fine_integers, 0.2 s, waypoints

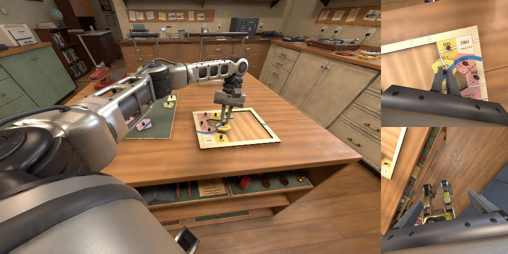R 306 -153 331, 0 0 -100, 0 -100 0, 110. L 529 203 64, -25 -9 -96, -33 94 0, 10. Base. Head 38 41. Camera 106 52 399, 59 47 -66, 62 -78 0
30552,-15288,33113,31414,4,3,11000,52856,20260,6367,4861,-28354,677,1017,0,0,0,6687,7168

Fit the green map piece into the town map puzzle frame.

30550,-15290,33121,31414,5,5,11000,52843,20257,5771,4622,-28510,696,40,-3,-2,-3,6682,7168
